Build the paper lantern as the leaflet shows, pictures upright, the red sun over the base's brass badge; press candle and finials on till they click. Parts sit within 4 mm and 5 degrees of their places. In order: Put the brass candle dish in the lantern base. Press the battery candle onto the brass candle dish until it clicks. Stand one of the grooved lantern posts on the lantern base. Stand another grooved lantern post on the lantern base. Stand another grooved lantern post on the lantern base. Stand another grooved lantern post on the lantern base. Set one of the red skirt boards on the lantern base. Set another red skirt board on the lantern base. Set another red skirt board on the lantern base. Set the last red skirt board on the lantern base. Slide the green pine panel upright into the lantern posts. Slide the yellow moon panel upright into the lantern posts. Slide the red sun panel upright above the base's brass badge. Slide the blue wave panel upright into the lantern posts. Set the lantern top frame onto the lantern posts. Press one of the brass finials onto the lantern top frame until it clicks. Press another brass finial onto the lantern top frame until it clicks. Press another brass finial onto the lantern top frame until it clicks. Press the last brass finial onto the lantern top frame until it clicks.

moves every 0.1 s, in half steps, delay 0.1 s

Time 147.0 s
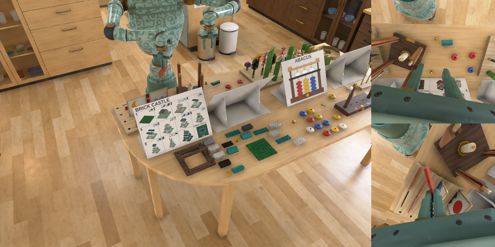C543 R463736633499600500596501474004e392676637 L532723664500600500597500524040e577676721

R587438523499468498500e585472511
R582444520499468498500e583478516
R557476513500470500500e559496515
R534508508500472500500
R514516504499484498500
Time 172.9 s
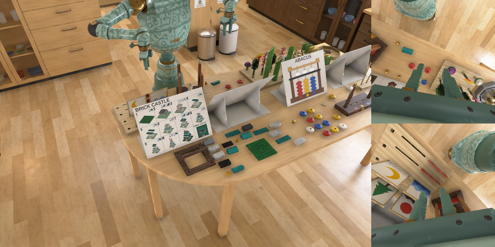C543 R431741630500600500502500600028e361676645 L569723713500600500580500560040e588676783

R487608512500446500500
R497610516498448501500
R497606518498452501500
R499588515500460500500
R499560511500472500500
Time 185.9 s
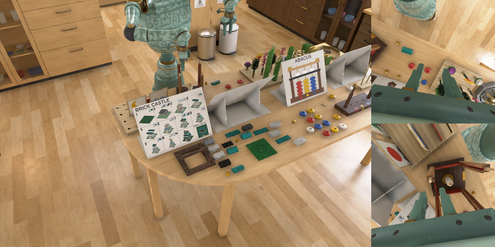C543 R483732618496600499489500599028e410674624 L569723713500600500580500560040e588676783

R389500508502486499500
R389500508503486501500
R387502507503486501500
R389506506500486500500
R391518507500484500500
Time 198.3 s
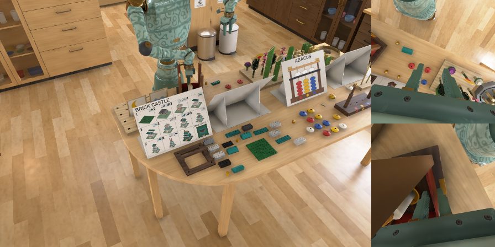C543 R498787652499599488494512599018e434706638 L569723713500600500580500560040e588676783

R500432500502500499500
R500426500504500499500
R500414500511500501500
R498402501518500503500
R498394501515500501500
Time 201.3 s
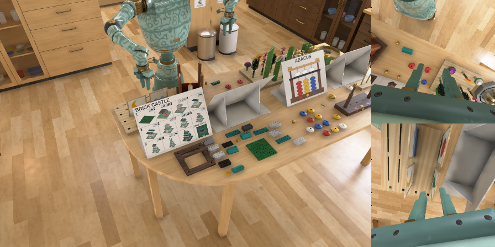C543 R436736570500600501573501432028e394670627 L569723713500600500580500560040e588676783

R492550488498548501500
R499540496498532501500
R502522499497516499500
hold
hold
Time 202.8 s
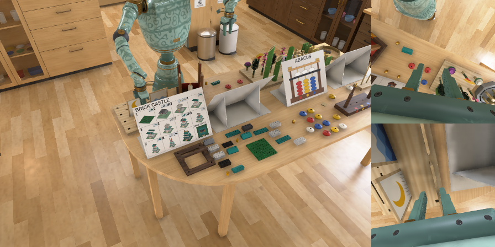C543 R431766566500600500548500412028e403685627 L569723713500600500580500560040e588676783

hold
hold
R500498500498500501472
hold
R500498500500500500500
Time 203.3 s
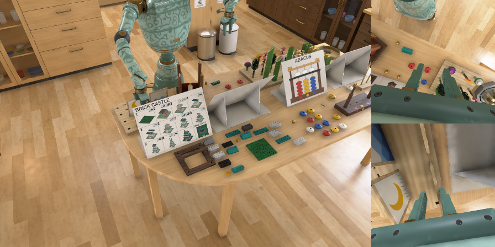C543 R431767566500600500548500412014e403685627 L569723713500600500580500560040e588676783

hold
hold
hold
R501478502
R499454503
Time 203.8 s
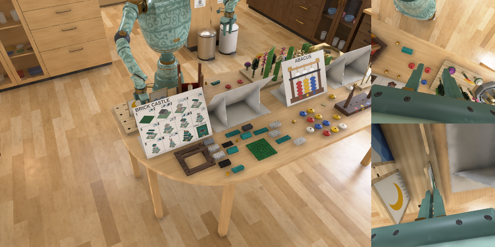C543 R431766566500600500548500412004e402684627 L569723713500600500580500560040e588676783

R496434501
R498422501
R500408500e474450498
R498398501
R498392501
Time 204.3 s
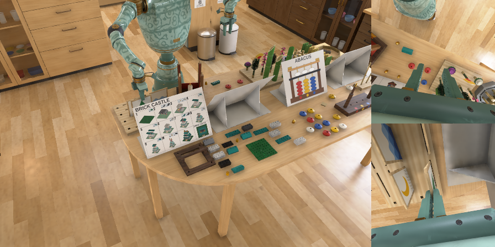C543 R431744566500600499548499412004e394672627 L569723713500600500580500560040e588676783

R501396504502498499500
R515412514502482499500
R532430528501464502500
R549452537501450502500
R559466546500440500500
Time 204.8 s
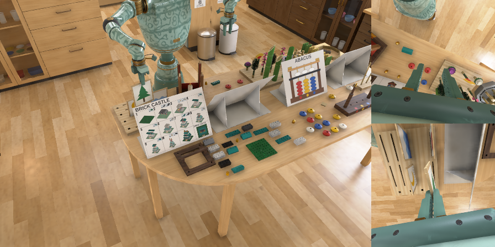C543 R437722571500600499567500426004e392664627 L569723713500600500580500560040e588676783

R561472548502436499500
R562472550502434499500
R562472550501434502500
R561472548500436500500
R564472549500434500500
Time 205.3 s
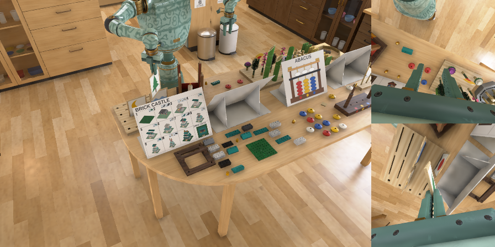C543 R454715584500600499598500478004e395663626 L569723713500600500580500560040e588676783

R561472548500436500500
R561472548500436500500
R559472548501436502500
R559472548501436502500
R561472548502436499500
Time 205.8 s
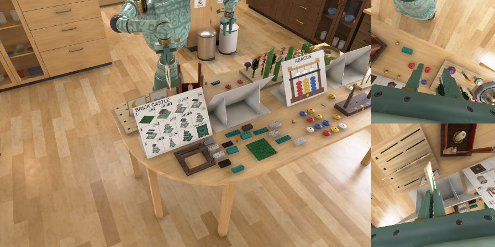C543 R471707596500600499593501538004e405661624 L569723713500600500580500560040e588676783

R562474550502436499500
R562472550500436500500
R562472550500436500500
R559472548500436500500
R559472548500436500500
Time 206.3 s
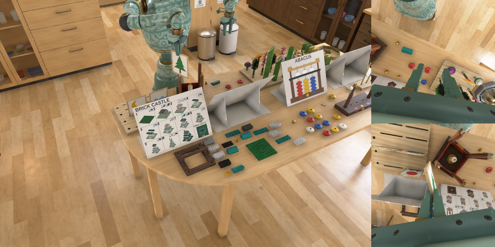C543 R487700609500600500554500584004e419659624 L569723713500600500580500560040e588676783

R559474546500436500500
R548488539499438498500
R534504527499442498500
R517514514500454500500
R506518506500468500500
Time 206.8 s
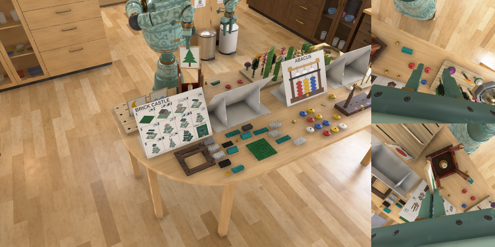C543 R499698618500600500502500600004e429660625 L569723713500600500580500560040e588676783

R501512502500484500500
hold
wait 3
R498498501
R496498501
hold
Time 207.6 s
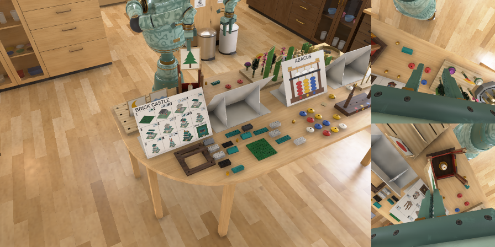C543 R499700618500600500495500600004e429662625 L569723713500600500580500560040e588676783

hold
hold
R503516497499500498500
R505532496
R503538497
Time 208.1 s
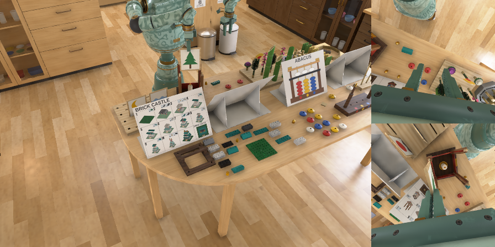C543 R499704617501600500495500600004e429665625 L569723713500600500580500560040e588676783

R500532500498498501500
R499520503
hold
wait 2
R500500500
R500502500499500498500
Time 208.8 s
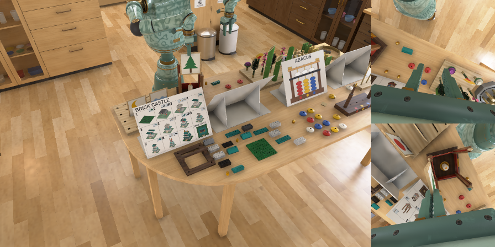C543 R500708617500600499494501600004e429668625 L569723713500600500580500560040e588676783

R500504500
R500506500
R500508500
R501508502
R499508503
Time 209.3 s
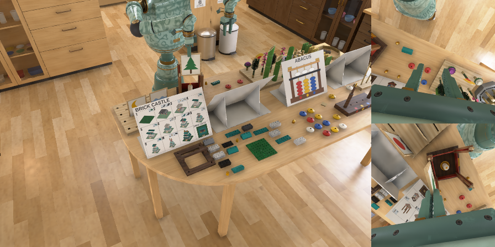C543 R500710617501600499494501600004e429669625 L569723713500600500580500560040e588676783

R498510501
R500512500
R500512500
R500508500
R498502501
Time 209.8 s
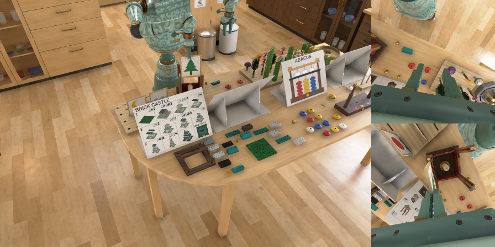C543 R500713617501600499494501600004e429671625 L569723713500600500580500560040e588676783

hold
hold
hold
R500524500500500500508
R500550500
R500564500
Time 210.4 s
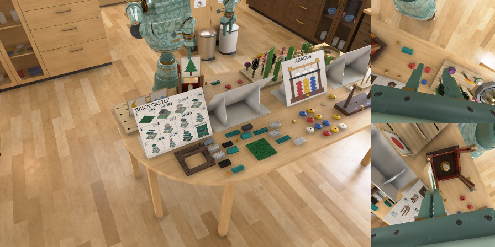C543 R500717617501600499494501600004e429674625 L569723713500600500580500560040e588676783

R498566501e496548508
R499568503e497550509
R501568502500500500508e499546511
R500568500
R500566500
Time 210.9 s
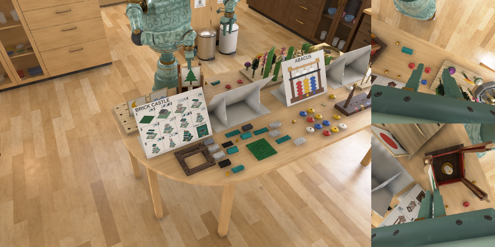C543 R500735617501600500494500600005e429687628 L569723713500600500580500560040e588676783

R498554501
R499544503
R499532503
R498524501500502500513
hold
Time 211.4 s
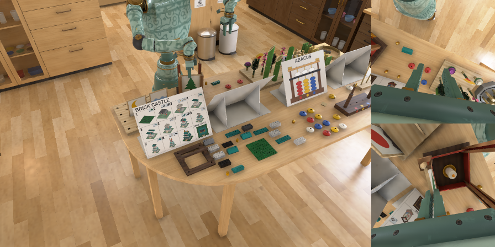C543 R500748617501600499494501600010e428693630 L569723713500600500580500560040e588676783

R500502500
hold
hold
hold
hold
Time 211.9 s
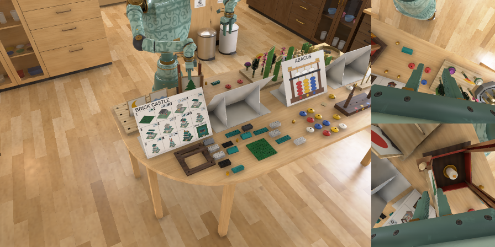C543 R500749617501600500495500600018e429693630 L569723713500600500580500560040e588676783

R499468503499498498500
R496436501497498499510
R479422494498496501500
R460430487500494500500
R431464476500490500500
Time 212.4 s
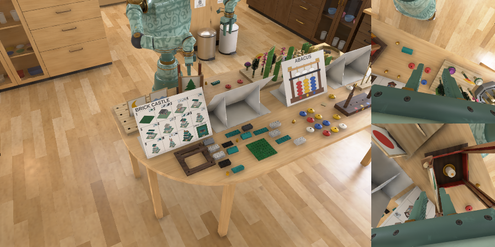C543 R497736617501600498493502600028e424685627 L569723713500600500580500560040e588676783

R406498467501486502500
R394514464503486501500
R394516464503486501500
R396516464501484502500
R399516465501484502500
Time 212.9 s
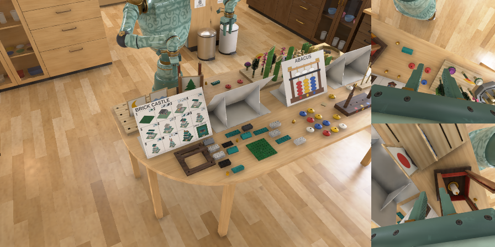C543 R472736608501600499480501598028e399685628 L569723713500600500580500560040e588676783

R396516464501486502500
R396516462500486500500
R396516462500486500500
R396516464499486503500
R397514466499486503500
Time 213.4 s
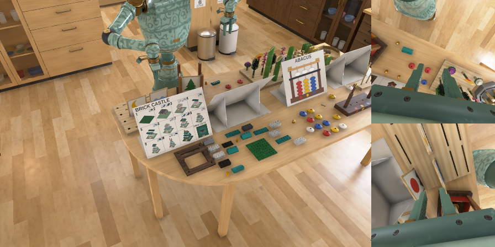C543 R444741598501600500467501594028e379683634 L569723713500600500580500560040e588676783

R397514466500484500500
R399516465500486500500
R405514465500486500500
R422510472499488503500
R443508480499492503500
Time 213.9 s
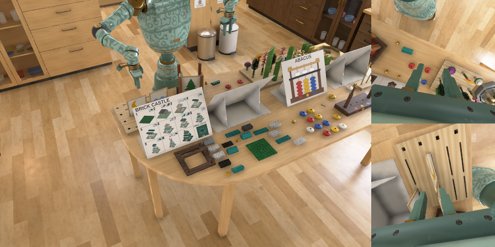C543 R417745589501600500454500589028e367678641 L569723713500600500580500560040e588676783

R470504491
hold
hold
hold
hold
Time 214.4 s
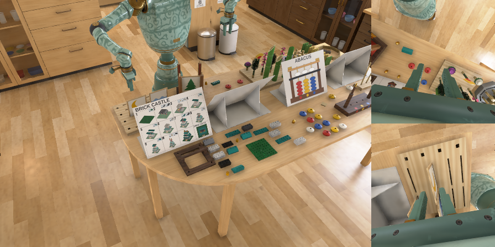C543 R412746588500600500452500588028e366677642 L569723713500600500580500560040e588676783

hold
hold
R502500499
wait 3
R504520507
R510544512
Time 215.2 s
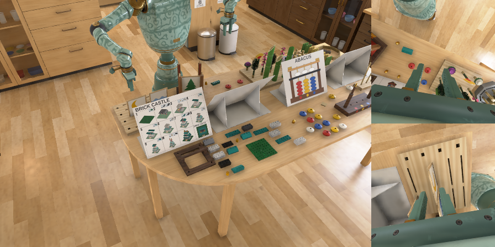C543 R412747588500600499452500588028e366678642 L569723713500600500580500560040e588676783

R510556512502500499500
R507558510
R506554506
R504550505
R501540502
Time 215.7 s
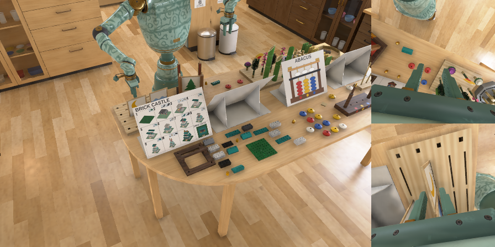C543 R414762590500600501452499588028e369684641 L569723713500600500580500560040e588676783

R501534502
R500520500
hold
hold
R499498503500500500472
hold
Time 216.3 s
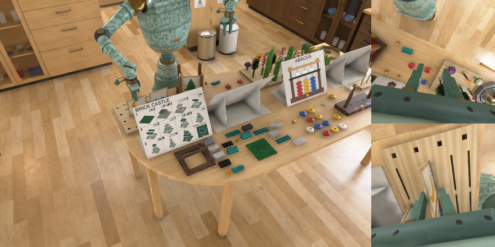C543 R414767590500600500452500588028e370687641 L569723713500600500580500560040e588676783

R500498500
hold
hold
hold
R498478501
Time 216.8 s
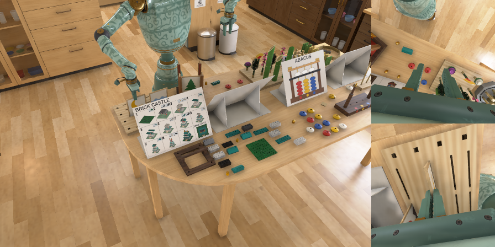C543 R414767590500600500452500588004e370687641 L569723713500600500580500560040e588676783

R498454501
R498432501
R500420500500500500500
R501406502
R501396502
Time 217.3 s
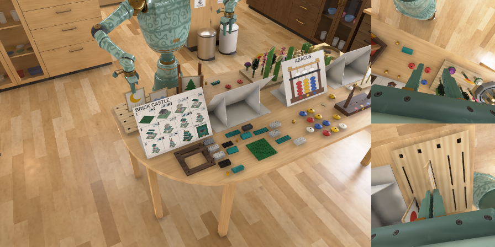C543 R414745590500600500452500588004e366679642 L569723713500600500580500560040e588676783

R498392501
R498392501502502499500
R500390500502512499500
R501390502502524499500
R503390501502536499500
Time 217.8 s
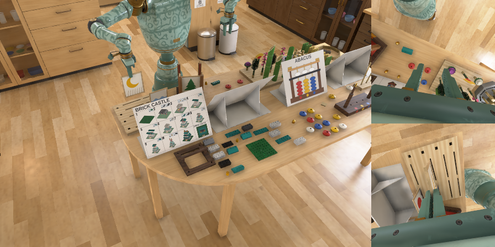C543 R414719590501600500460500592004e364671642 L569723713500600500580500560040e588676783

R508394504502542499500
R526402515503550501500
R550414524501554502500
R574446535500552500500
R592472544502548499500
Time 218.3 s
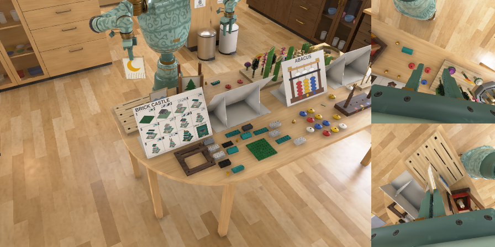C543 R424696595500600499505501600004e371667637 L569723713500600500580500560040e588676783

R599490546502544499500
R597498547502542499500
R597500549502542499500
R599498548501542497500
R599498546499540498500
